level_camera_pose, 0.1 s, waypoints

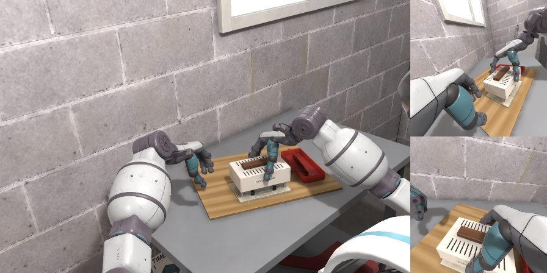R 141 696 1134, -38 92 -11, -28 0 96, 105, tips 21 -1 154, 30 125 155, 5 123 155. L -46 665 1049, 36 93 10, -28 21 -94, 41, tips 22 -27 154, 30 -89 154, 5 -89 154. Camera 1645, -3 45 89, 100 7 0
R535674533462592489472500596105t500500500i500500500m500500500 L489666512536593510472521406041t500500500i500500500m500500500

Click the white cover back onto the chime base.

R535678533463592489472500596090t502539499i499474504m501485500 L489666512536593510472521406042
